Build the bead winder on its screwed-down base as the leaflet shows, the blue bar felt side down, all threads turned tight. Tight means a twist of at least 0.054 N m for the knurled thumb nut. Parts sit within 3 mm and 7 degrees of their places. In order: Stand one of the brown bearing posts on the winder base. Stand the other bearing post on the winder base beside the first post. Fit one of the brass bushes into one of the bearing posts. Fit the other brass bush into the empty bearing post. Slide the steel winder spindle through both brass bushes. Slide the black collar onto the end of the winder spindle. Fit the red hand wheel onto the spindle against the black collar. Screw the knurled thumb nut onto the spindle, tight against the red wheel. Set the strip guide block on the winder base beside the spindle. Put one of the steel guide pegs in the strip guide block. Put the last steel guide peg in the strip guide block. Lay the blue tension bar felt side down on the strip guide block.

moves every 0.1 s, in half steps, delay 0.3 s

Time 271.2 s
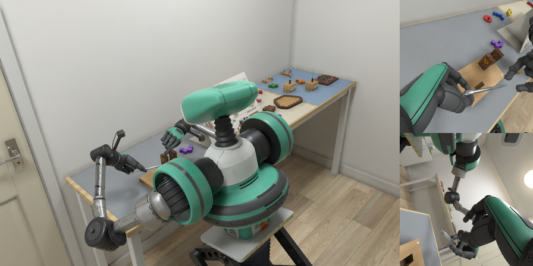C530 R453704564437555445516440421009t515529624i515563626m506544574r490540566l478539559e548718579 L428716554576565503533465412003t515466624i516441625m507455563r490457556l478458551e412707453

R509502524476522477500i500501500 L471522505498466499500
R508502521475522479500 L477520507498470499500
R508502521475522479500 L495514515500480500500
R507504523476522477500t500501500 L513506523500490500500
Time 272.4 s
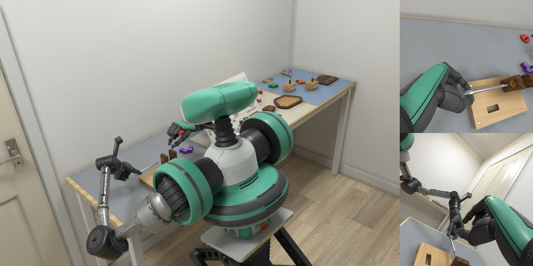C530 R459703579439558446453419465003t515534624i516560625m506543575r490540566l478539559e569717578 L420724560570564532564462433003t515466624i516441625m507455563r490457556l478458551e414711448

R508512521476522477500
R507512523476522477500
R507514523476522477500
R508516521478522478500
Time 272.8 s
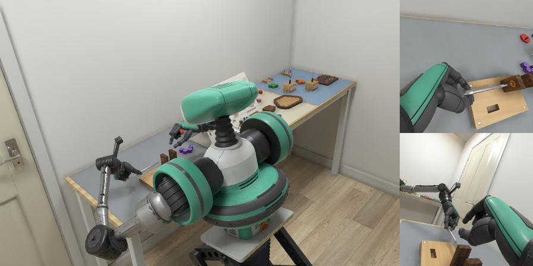C530 R461706584439558446437423488003t515534624i516560625m506543575r490540566l478539559e576714578 L420724560570564532564462433003t515466624i516441625m507455563r490457556l478458551e413710448

R508518521478522478500
R508516521477522480500
R507518523475522479500
R507520523476520477500e523458514
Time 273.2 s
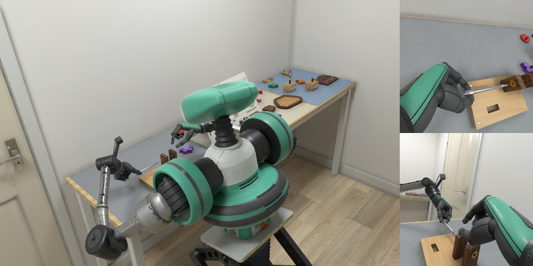C530 R462709589440559446425435511003t515534624i516560625m506543575r490540566l478539559e583710578 L420724560570564532564462433003t515466624i516441625m507455563r490457556l478458551e413710448

R506520521476520477500
R506520521478522478500
R508524521478522478500
R507524523478522478500
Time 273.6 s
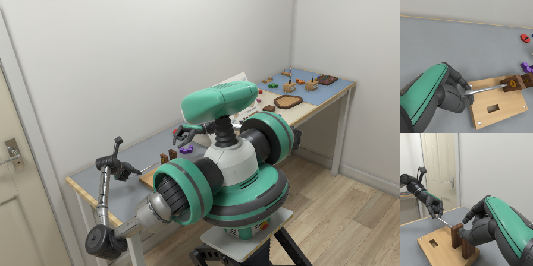C530 R464713593441559445420451534003t515534624i516560625m506543575r490540566l478539559e588703580 L420724560570564532564462433003t515466624i516441625m507455563r490457556l478458551e413710447

R507526523476522477500
R506526521476522477500 Lt503485495
R506526521476522477500
R506524521478520478500
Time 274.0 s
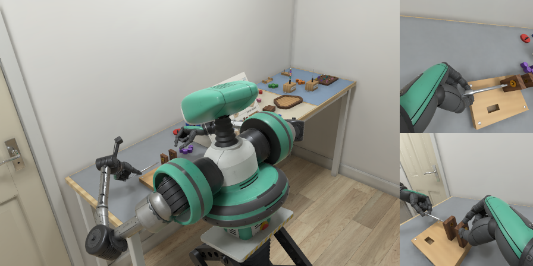C530 R465718598442559444420471553003t515534624i516560625m506543575r490540566l478539559e591695582 L420724560570564532564462433003t515466624i516441625m507455563r490457556l478458551e413710447

R507520517482516484500
R504514512489512488500
R502508507494506494500
R499500502499502497500
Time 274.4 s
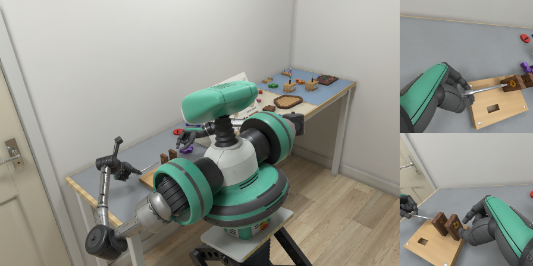C530 R467723603442559443427494568003t515534624i516560625m506543575r490540566l478539559e591690585 L420724560570564532564462433003t516466624i516441625m507455563r490457556l478458551e413710447

R500500500
hold
hold
Re499514496
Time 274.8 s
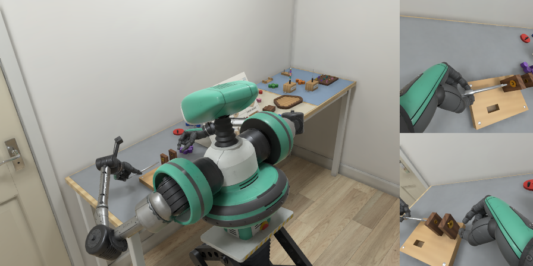C530 R467725605442559443431501572003t515534624i516560625m506543575r490540566l478539559e591689585 L420724560570564532564462433003t516466624i516441625m507455563r490457556l478458551e413710447

Re499532489
Re497544482
Re494550479
R502498501e491554476
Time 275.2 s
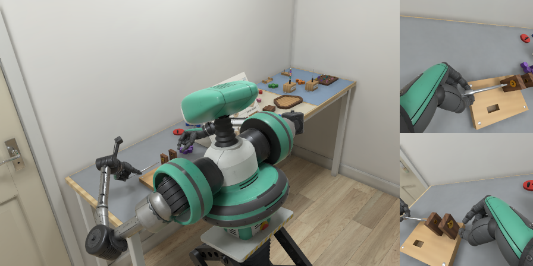C530 R467725605442559444431501572003t515534624i516560625m506543575r490540566l478539559e591690585 L420724560570564532564462433003t516466624i516441625m507455563r490457556l478458551e413710447

Re488560473
R501498503e483564469
Re475566467
R502500501e470568463
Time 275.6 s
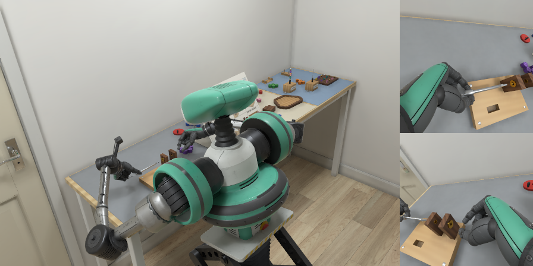C530 R467725604443559443431501572003t515534624i516560625m506543575r490540566l478539559e590700581 L420724560570564532564462433003t516466624i516441625m507455563r490457556l478458551e413710447

R502500501500502500500e475552469
Re487526483
hold
hold
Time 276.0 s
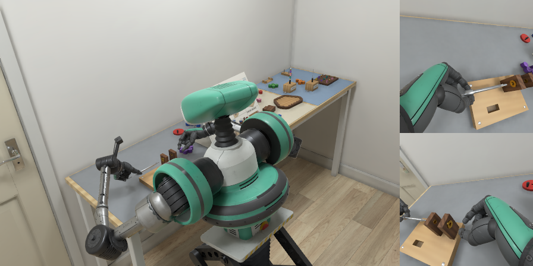C530 R467725605443559443430501572003t515534624i516560625m506543575r490540566l478539559e585713574 L420724560570564532564462433003t516466624i516441625m507455563r490457556l478458551e413710448

R489500488 L503500503t501485495
R479502481 L508500509
R474502477 L511498512503502499500
R478502478500502500500 L511498510
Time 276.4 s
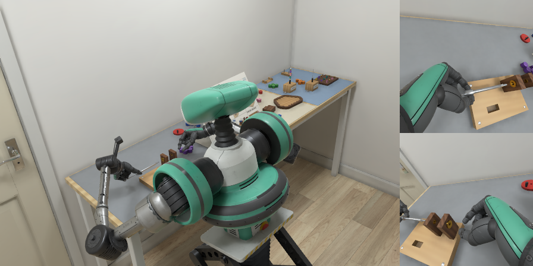C530 R467725605442559444431501572003t515534624i516560625m506543575r490540566l478539559e584717572 L420724560570564532564462433003t516466624i516441625m507455563r490457556l478458551e413710448

R483500482 L510500509
R489500488 L508500507
R494500494 L505498504501502498500
hold
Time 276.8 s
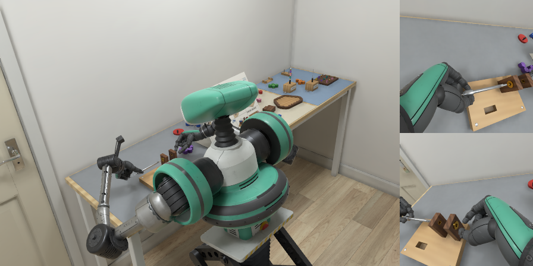C530 R463726601442559444431502573003t515534624i516560625m506543575r490540566l478539559e581718572 L422724562571563532563463432003t516466624i516441625m507455563r490457556l478458551e413710449

hold
hold
L502500501
L503500503500498500500
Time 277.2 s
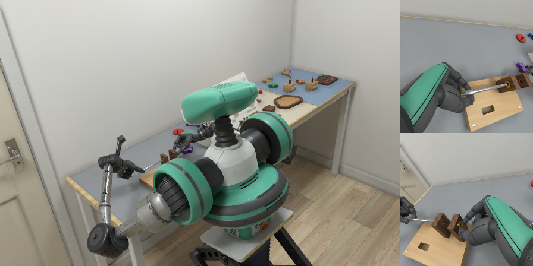C530 R461726599442559444432502573003t515534624i516560625m506543575r490540566l478539559e581718572 L423724563572562531562462431003t516466624i516441625m507455563r490457556l478458551e414711450

L505500504
L506498506
L508498507
L510498509
L508500509
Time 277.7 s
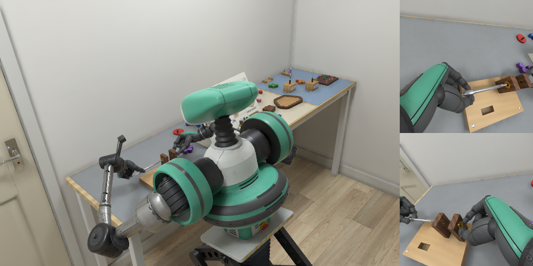C530 R461726599442559444432502573003t515534624i516560625m506543575r490540566l478539559e581718572 L423724564571562532563462432003t516466624i516441625m507455563r490457556l478458551e414711451

L506500506
L505500504
L506498502
L506498502
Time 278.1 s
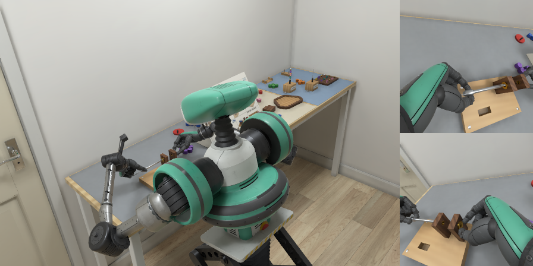C530 R461726599442559444432502573003t515534624i516560625m506543575r490540566l478539559e581718572 L425724566572562532563462432003t516466624i516441625m507455563r490457556l478458551e414711452

hold
L505498504
L504498506
hold
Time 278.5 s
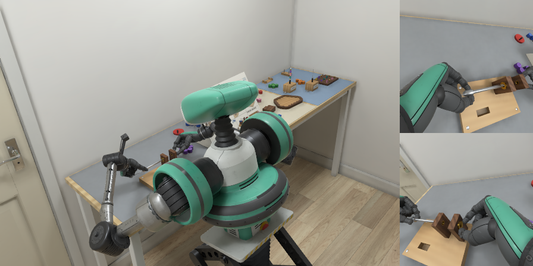C530 R461726599442559444432502573003t515534624i516560625m506543575r490540566l478539559e581718572 L426724566571562532563462432003t516466624i516441625m507455563r490457556l478458551e414712453

L502500501
hold
hold
L501498503
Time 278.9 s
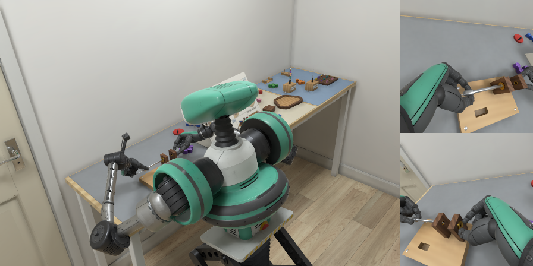C530 R461726599442559444432502573003t515534624i516560625m506543575r490540566l478539559e581718572 L427724567572562532563462432003t516466624i516441625m507455563r490457556l478458551e415712454

L503498505
L504500506
L507500504
L510498508
L513496511
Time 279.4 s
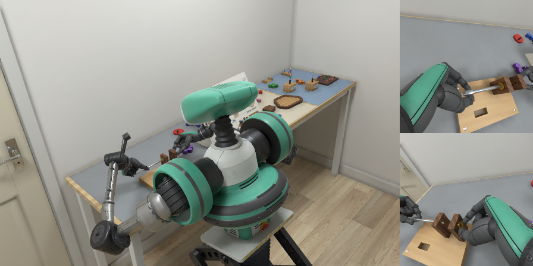C530 R461726599442559444432502573003t515534624i516560625m506543575r490540566l478539559e581718572 L427724568572562532563462432003t516466624i516441625m507455563r490457556l478458551e415712455

L515498513
L513500513
L511500510
L510498508
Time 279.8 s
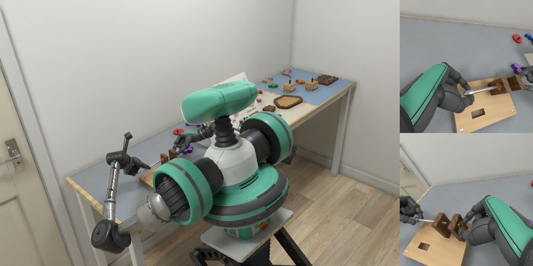C530 R461726599442559444432502573003t515534624i516560625m506543575r490540566l478539559e581718572 L429724569572562532563462432003t516466624i516441625m507455563r490457556l478458551e415712456

L507498504
hold
hold
hold
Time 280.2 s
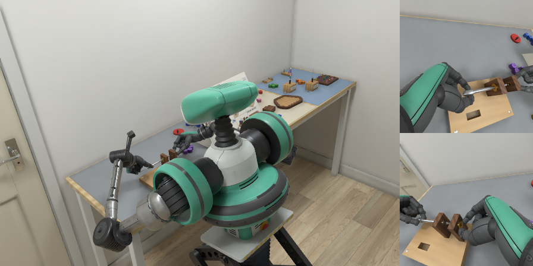C530 R461726599442559444432502573003t515534624i516560625m506543575r490540566l478539559e581718572 L432724572572562532563462432003t516466624i516441625m507455563r490457556l478458551e416713458

L503500503502502501500
L506500508503502499500
L506500508
L506498506
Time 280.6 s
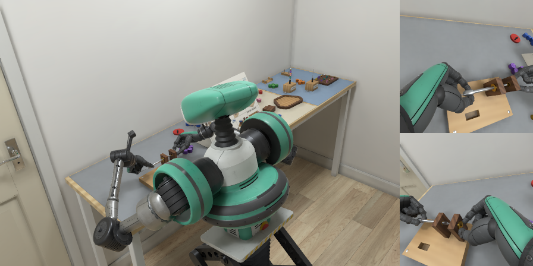C530 R461726599442559444432502573003t515534624i516560625m506543575r490540566l478539559e581718572 L432724572572562532563462432003t516466624i516441625m507455563r490457556l478458551e416713459

L506498506
L507500504
L506500506
L508498507
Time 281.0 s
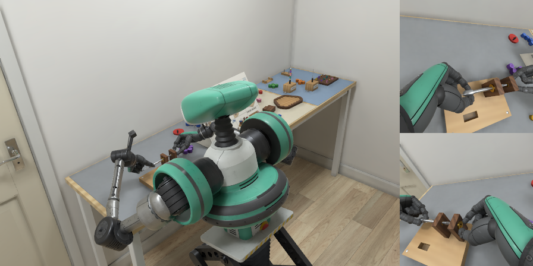C530 R461726599442559444432502573003t515534624i516560625m506543575r490540566l478539559e581718572 L433724573572562532562463431003t516466624i516441625m507455563r490457556l478458551e416713460

L508498509
L506498506
L507500504
L507500504
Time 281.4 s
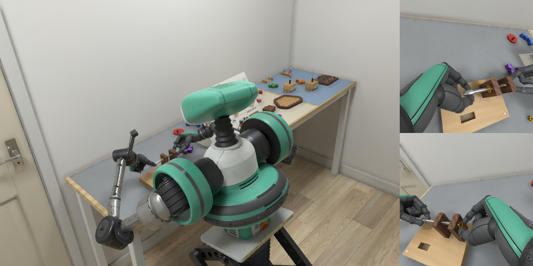C530 R461726599442559444432502573003t515534624i516560625m506543575r490540566l478539559e581718572 L434724575572562532562463431003t516466624i516441625m507455563r490457556l478458551e417713461

L507498504
L504498506
L503498503
hold
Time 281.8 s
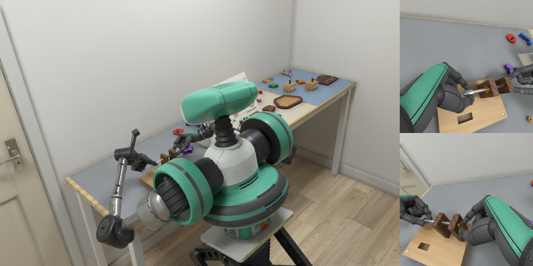C530 R461726599442559444432502573003t515534624i516560625m506543575r490540566l478539559e581718572 L436724576572562532562463431003t516466624i516441625m507455563r490457556l478458551e417714463

hold
hold
L501498503
L505498504499500502500
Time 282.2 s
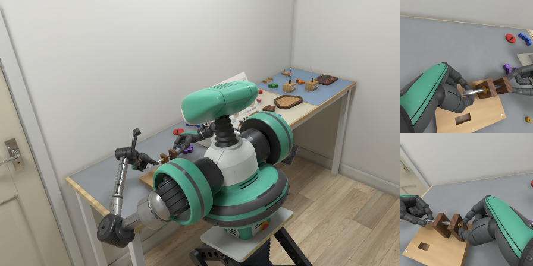C530 R461726599442559444432502573003t515534624i516560625m506543575r490540566l478539559e581718572 L437724577572562532562462431003t516466624i516441625m507455563r490457556l478458551e417714464

L507500504
L507500504
L508500507
L511498510
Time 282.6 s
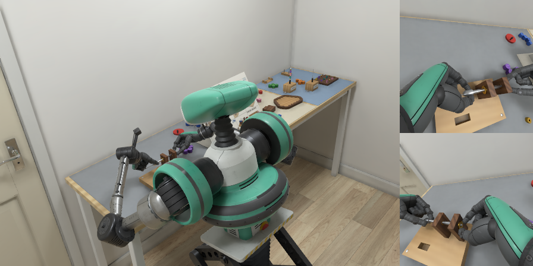C530 R461726599442559444432502573003t515534624i516560625m506543575r490540566l478539559e581718572 L437724577572562531562463431003t516466624i516441625m507455563r490457556l478458551e417713464

L515498513
L515498513
L515498513
L513498513
